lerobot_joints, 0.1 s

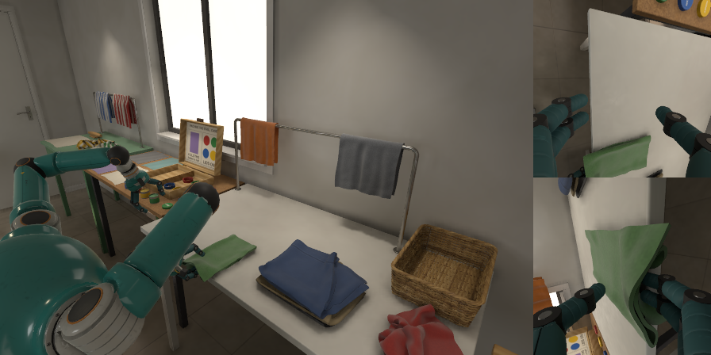R joints 142 18 -115 125 46 -93 -31, 469 40 41, 87 0 -50, -50 1 -87, 40, tips 0 -28 145, 12 29 146, -12 29 146. L joints 114 108 -66 125 95 -79 -133, 482 343 182, 42 1 -91, 91 0 42, 79, tips 0 49 145, 12 -48 146, -12 -48 146. Torso joints 360. Base. Camera -14 -706 695, 70 61 -36, 66 -75 0
{"right_j1.pos": 142.1, "right_j2.pos": 17.6, "right_j3.pos": -114.9, "right_j4.pos": 124.6, "right_j5.pos": 46.1, "right_j6.pos": -93.1, "right_j7.pos": -31.0, "right_grip.pos": 32, "right_thumb_x.pos": 0.0, "right_thumb_y.pos": -28.3, "right_thumb_z.pos": 144.9, "right_index_x.pos": 11.5, "right_index_y.pos": 29.2, "right_index_z.pos": 146.1, "right_middle_x.pos": -11.5, "right_middle_y.pos": 29.2, "right_middle_z.pos": 146.3, "left_j1.pos": 113.8, "left_j2.pos": 107.9, "left_j3.pos": -65.7, "left_j4.pos": 125.3, "left_j5.pos": 94.7, "left_j6.pos": -79.0, "left_j7.pos": -132.6, "left_grip.pos": 63, "left_thumb_x.pos": 0.0, "left_thumb_y.pos": 48.8, "left_thumb_z.pos": 145.4, "left_index_x.pos": 11.5, "left_index_y.pos": -47.8, "left_index_z.pos": 146.4, "left_middle_x.pos": -11.5, "left_middle_y.pos": -47.7, "left_middle_z.pos": 146.3, "t1.pos": 360.5, "forward.pos": 0.0, "left.pos": 0.0, "turn_left.pos": 0.0}

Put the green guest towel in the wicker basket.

{"right_j1.pos": 141.7, "right_j2.pos": 17.1, "right_j3.pos": -115.1, "right_j4.pos": 124.6, "right_j5.pos": 45.9, "right_j6.pos": -93.5, "right_j7.pos": -30.5, "right_grip.pos": 26, "right_thumb_x.pos": 0.0, "right_thumb_y.pos": -24.3, "right_thumb_z.pos": 144.9, "right_index_x.pos": 11.5, "right_index_y.pos": 25.3, "right_index_z.pos": 146.5, "right_middle_x.pos": -11.5, "right_middle_y.pos": 25.3, "right_middle_z.pos": 146.7, "left_j1.pos": 113.8, "left_j2.pos": 107.9, "left_j3.pos": -65.7, "left_j4.pos": 125.3, "left_j5.pos": 94.7, "left_j6.pos": -79.0, "left_j7.pos": -132.6, "left_grip.pos": 64, "left_thumb_x.pos": 0.0, "left_thumb_y.pos": 49.5, "left_thumb_z.pos": 145.4, "left_index_x.pos": 11.5, "left_index_y.pos": -48.2, "left_index_z.pos": 146.4, "left_middle_x.pos": -11.5, "left_middle_y.pos": -48.1, "left_middle_z.pos": 146.3, "t1.pos": 360.5, "forward.pos": 0.3, "left.pos": 0.0, "turn_left.pos": 0.0}
